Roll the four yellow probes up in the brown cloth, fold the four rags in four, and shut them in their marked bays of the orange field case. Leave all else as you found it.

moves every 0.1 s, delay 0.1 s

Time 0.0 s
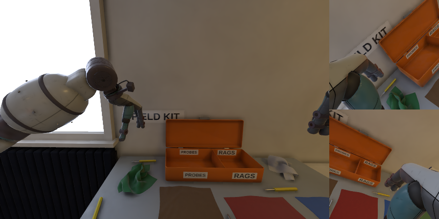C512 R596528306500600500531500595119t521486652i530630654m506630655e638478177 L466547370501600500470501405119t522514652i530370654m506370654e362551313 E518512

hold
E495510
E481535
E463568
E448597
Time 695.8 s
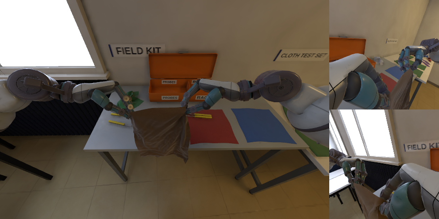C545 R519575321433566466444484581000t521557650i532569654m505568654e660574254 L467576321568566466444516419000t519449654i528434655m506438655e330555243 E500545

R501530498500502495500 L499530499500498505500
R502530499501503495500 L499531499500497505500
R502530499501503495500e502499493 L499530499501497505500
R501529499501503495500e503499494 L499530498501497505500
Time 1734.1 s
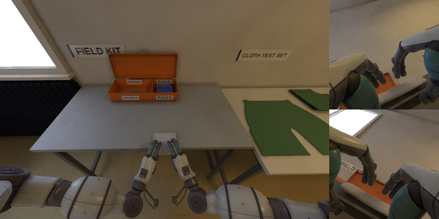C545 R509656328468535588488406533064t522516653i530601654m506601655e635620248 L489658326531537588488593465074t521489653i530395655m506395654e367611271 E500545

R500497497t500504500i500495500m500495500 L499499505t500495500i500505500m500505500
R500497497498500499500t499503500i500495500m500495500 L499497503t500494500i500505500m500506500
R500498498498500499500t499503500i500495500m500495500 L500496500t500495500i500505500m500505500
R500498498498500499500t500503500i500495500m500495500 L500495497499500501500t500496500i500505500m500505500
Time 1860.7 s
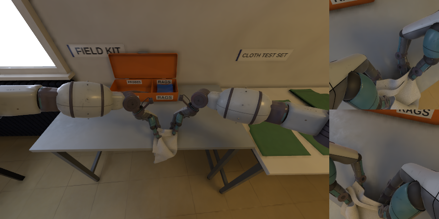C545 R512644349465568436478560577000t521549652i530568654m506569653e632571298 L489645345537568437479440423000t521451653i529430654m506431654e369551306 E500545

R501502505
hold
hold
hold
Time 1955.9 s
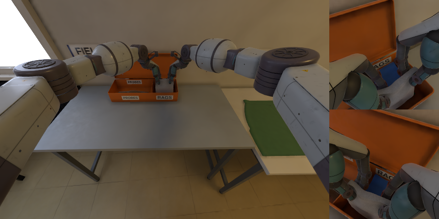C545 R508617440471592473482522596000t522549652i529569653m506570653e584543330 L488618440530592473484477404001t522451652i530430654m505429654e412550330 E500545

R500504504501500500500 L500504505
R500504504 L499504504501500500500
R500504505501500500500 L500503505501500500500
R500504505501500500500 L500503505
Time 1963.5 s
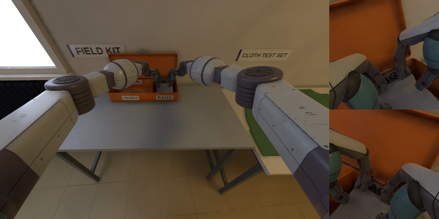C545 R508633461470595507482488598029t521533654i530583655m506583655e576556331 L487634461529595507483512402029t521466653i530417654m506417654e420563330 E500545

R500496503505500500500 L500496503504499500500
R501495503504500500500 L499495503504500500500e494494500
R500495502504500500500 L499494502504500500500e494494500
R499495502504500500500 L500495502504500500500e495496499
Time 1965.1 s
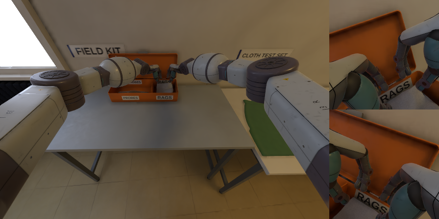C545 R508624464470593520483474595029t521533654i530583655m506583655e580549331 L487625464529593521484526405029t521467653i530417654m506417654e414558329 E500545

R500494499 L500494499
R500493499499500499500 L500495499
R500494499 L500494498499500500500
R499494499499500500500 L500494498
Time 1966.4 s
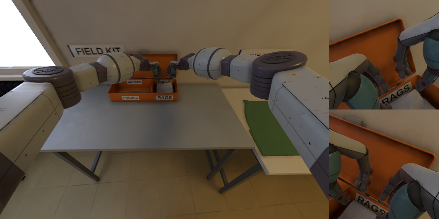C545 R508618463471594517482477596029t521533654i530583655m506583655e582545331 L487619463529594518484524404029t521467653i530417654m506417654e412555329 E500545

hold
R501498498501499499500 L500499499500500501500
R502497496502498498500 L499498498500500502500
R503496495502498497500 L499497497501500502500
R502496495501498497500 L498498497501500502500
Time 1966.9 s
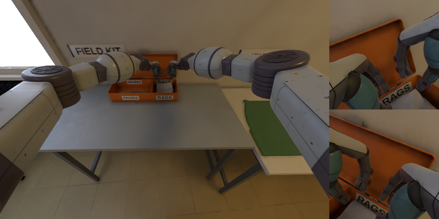C545 R509618462472594518481476595029t521533654i530583655m506583655e583544330 L487619462528594518484523404029t521467653i530417654m506417654e411554329 E500545

R501496495501497498500 L498498497501500502500
R501496496502497498500e505491499 L498498498500501502500e497492500
R502497496502498497500e505489499 L499498498500501502500e498492499
R502495496502498497500e504490499 L499497498501500502500
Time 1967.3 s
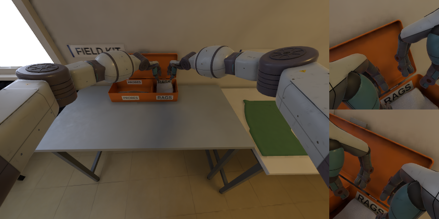C545 R510616460474595519477475594029t521533654i530583655m506583655e586541330 L486618461526595519483524404029t521467653i530417654m506417654e410552329 E500545

R503495495501498497500 L498497497501500502500
R502496495501498498500 L498498497501500502500
R502498495501498498500 L498498498501500502500
R502497495501498497500 L499497498500500502500
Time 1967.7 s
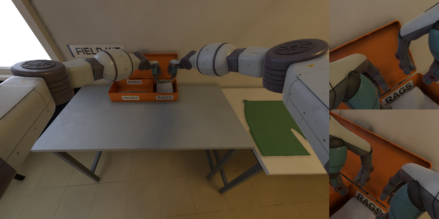C545 R511614459478595521473473593029t521533654i530583655m506583655e588538329 L485617461523595521482525405029t521467653i530417654m506417654e408550329 E500545

R502496496502498497500 L499498498500500502500
R501495496502497497500 L499497497501500502500
R502497495501498498500 L498497497501500502500
R502497495501498498500 L498497498501500502500
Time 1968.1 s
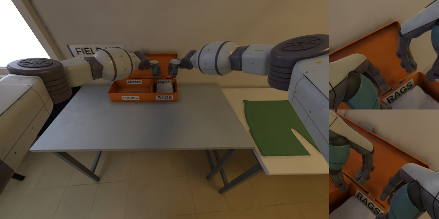C545 R511613457481595523469472591029t521533654i530583655m506583655e590535329 L485616460520596521481525405029t521467653i530417654m506417654e407548328 E500545

R503497495501498498500 L499498498
R503497495501498498500 L500499498500500502500
R503496496502498498500 L499498498500500502500
R502496495502498498500 L499497498501500502500
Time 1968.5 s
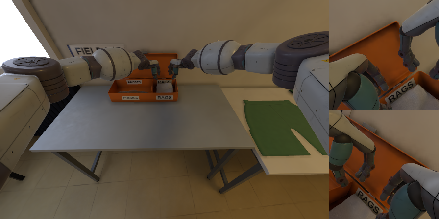C545 R513612455483596524466472590029t521533654i530583655m506583655e592533328 L484615459518596522481526405029t521467653i530417654m506417654e406547328 E500545

R502497495501498498500 L498498498501500502500
R502496496501498498500 L499498498
R502497496501498498500 L499498498500500502500
R503497495501498499500e505494498 L499499498
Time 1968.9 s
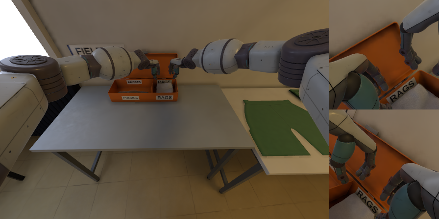C545 R514610454485595526463471588029t521533654i530583655m506583655e594532327 L484614458516596523480526406029t521467653i530417654m506417654e405546328 E500545

R504497495501498500500e506493497 L499498499501500501500
R504496496e506495497 L498498499501500501500
R503498496501499500500 L498497498
R503498496501499500500 L498498498500500501500
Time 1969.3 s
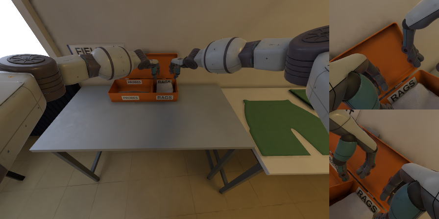C545 R515609452485595527460469587029t521533654i530583655m506583655e597529326 L483613457514596524480527406029t521467653i530417654m506417654e404545328 E500545

R504498495 L498498498500500502500
R504497495501498500500 L499498498501500502500
R504497496 L499497498
R504498496 L499499498501500501500
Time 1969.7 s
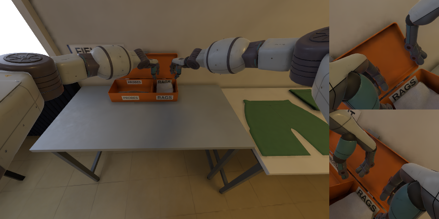C545 R517608450485595528459468585029t521533654i530583655m506583655e600529324 L482612457512596525479527406029t521467653i530417654m506417654e403544327 E500545

R503498496501499500500 L499498498500500501500
R503498495501498500500 L499499498500500501500
R504498495 L499498498500500501500
R504497496501499500500 L499499498501500501500
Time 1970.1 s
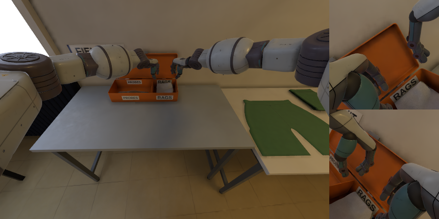C545 R518607448485594529457467584029t521533654i530583655m506583655e603529323 L482611456511596525479527406029t521467653i530417654m506417654e402544327 E500545

R504498496501499500500 L498498498501499501500
R504498496 L497499498
R504497496500498501500 L498497498500499501500
R504497496 L498497498e498493499
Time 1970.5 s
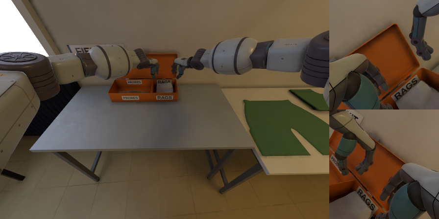C545 R520606447484594530456466583029t521533654i530583655m506583655e606528321 L481611455509596527479528406029t521467653i530417654m506417654e401543326 E500545

R504497496501499501500 L498498498501500501500
R504498495501499500500 L498498499
R504498495 L498498498
R504497496501499501500 L499497498500500501500
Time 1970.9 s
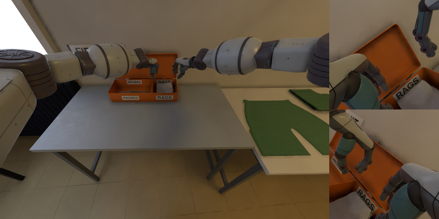C545 R521605445483594531454465582029t521533654i530583655m506583655e608527320 L480610454508596527479529406029t521467653i530417654m506417654e400542326 E500545

R504498496501498501500 L498498498500499501500
R503499495 L499498498
R504497496 L498498498
R504498496500499500500 L498497498501500500500
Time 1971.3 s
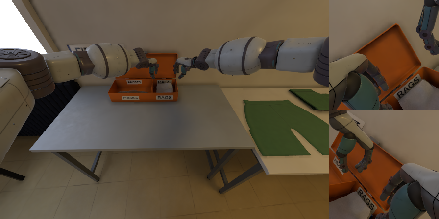C545 R523604443481593531453464581029t521533654i530583655m506583655e610527319 L479609454507596528480528406029t521467653i530417654m506417654e399541326 E500545

R504497496501499501500 L498498499501499500500
R504498496501499501500 L498498499
R504499495 L498499498
R504498496501498500500 L498497498
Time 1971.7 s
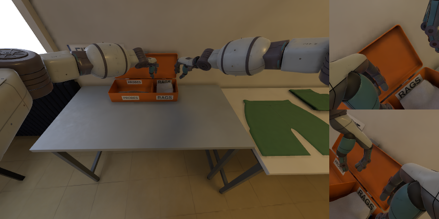C545 R525603442481593532453463580029t521533654i530583655m506583655e613527317 L479608453507596528481529406029t521467653i530417654m506417654e398541325 E500545

R504497496 L497497498501499501500
R504498496501499501500 L497498498
R504497495500499501500 L498499498
R504499495500498501500 L498499498500499500500
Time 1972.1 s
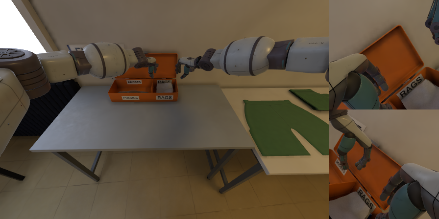C545 R526602440479592533452461578029t521533654i530583655m506583655e616526315 L477607452505595529481530406029t521467653i530417654m506417654e396541324 E500545

R503497496e506500496 L499497498
R503498496501499500500e508504495 L498498498
R505498496501499500500e508503495 L498498499501499500500
R505496496e507500495 L498498499
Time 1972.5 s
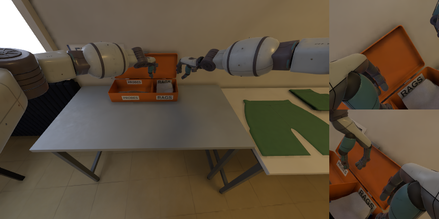C545 R527601438478592533450461577029t521533654i530583655m506583655e618526314 L477606451505595530482530406029t521467653i530417654m506417654e395540324 E500545

R504499495500499501500e507501495 L498499498
R503498496501498501500e506501496 L497498498
R504499496e506501496 L497498498500499500500
R504497496e507502495 L497498499
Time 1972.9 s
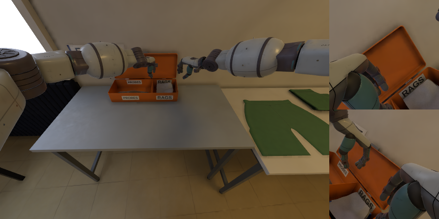C545 R529600437477591534449459576029t521533654i530583655m506583655e621526312 L476606451505595531483531406029t521467653i530417654m506417654e394540323 E500545

R504497496501499501500e507502495 L498498498
R504498495e506501496 L498499498501499500500
R504499495e506502496 L498498498
R503498496501499500500e506503496 L498498498
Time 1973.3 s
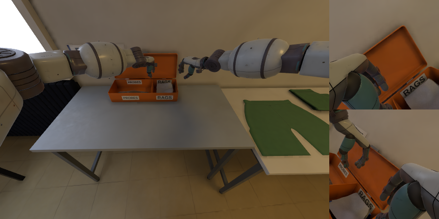C545 R531599435476591534448458575029t521533654i530583655m506583655e623527310 L475605450505595531484532406029t521467653i530417654m506417654e393540323 E500545

R504499496501498500500e506503496 L498498498500499499500
R504499495e506503496 L499499498
R504498496500499501500e507504495 L498498499
R503498495500499501500e507502494 L498497499
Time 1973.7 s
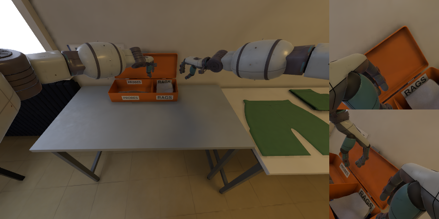C545 R532598433475590535447457573029t521533654i530583655m506583655e626528308 L474604449505595532486532406029t521467653i530417654m506417654e392540322 E500545

R504500495500498501500e507503494 L497499498501499500500
R503497495e507505495 L497497498
R503499495501499500500 L497499498
R503499495501499500500 L498499498500499500500
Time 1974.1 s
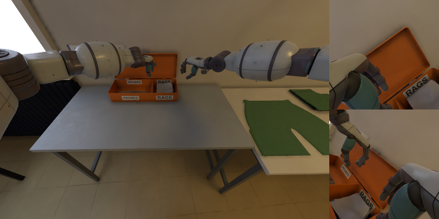C545 R534597431473590535446456572030t521533654i530583655m506583655e629529306 L473603449505594533486533407029t521467653i530417654m506417654e390540321 E500545

R505497496501498501500 L499497499
R504498495 L498497498
R504500495 L498498498501499500500
R503499495500499500500 L498497498
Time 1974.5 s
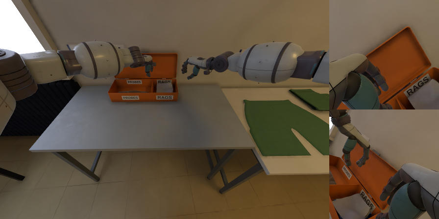C545 R535597429472589535445455570030t521533654i530583655m506583655e631531304 L472602448505594533487533407029t521467653i530417654m506417654e389539321 E500545

R503499495500498500500 L498499498
R504499495501498501500 L498498499
R504499496 L498498499500499500500
R504499495501499501500 L498498498
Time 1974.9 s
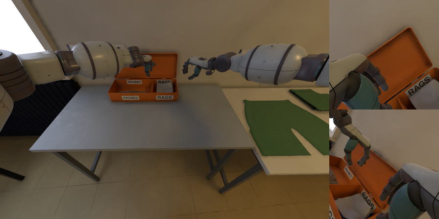C545 R537596427471589535443455569030t521533654i530583655m506583655e634534302 L471601447504594534488534407029t521467653i530417654m506417654e388539320 E500545

R503498495 L498498498
R504499495500498500500 L497498498501499500500
R503499495 L497497498
R504500495500498501500
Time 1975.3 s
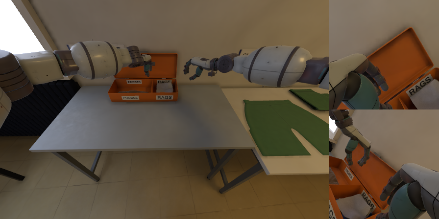C545 R538595425470589535443453567030t521533654i530583655m506583655e637536300 L470600447504594534489535407029t521467653i530417654m506417654e387539320 E500545

R503498496 L499498499500499500500
R504499495501499501500 L498498498e499496499
R503498495501499500500 L498498498e499495499
R504499495500499500500 L497498498501499500500
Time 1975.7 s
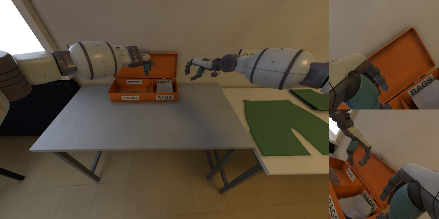C545 R539595423468588535442453566030t521533654i530583655m506583655e639539297 L469599446504594535491535407029t521467653i530417654m506417654e386539319 E500545

R504499495500498500500 L498499498
R504500496 L498498499
R504499496501499501500 L498497499
R503498496501499501500 L498498498500499500500
